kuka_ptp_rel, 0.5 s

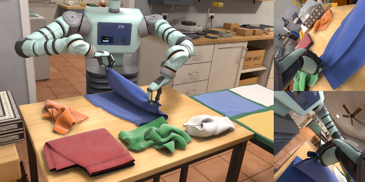R joints 58 57 -42 116 139 -70 -32, 387 -53 942, -12 38 -92, -27 88 39, 0, tips 11 38 102, 19 45 104, 4 48 105. L joints 82 37 -54 56 114 -82 -14, 654 114 880, -5 11 -99, -40 91 12, 0, tips 14 -35 103, 17 -48 105, 4 -45 104. Torso joints 192. Base. Camera 1582 -160 1311, -91 19 -37, 18 98 6

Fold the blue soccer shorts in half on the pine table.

R: PTP_REL {A1 -2.99, A2 0.49, A3 1.38, A4 -1.37, A5 2.12, A6 -1.07, A7 -3.74}
L: PTP_REL {A1 0.64, A2 -1.57, A3 -0.62, A4 -2.01, A5 -0.59, A6 -0.21, A7 -0.11}
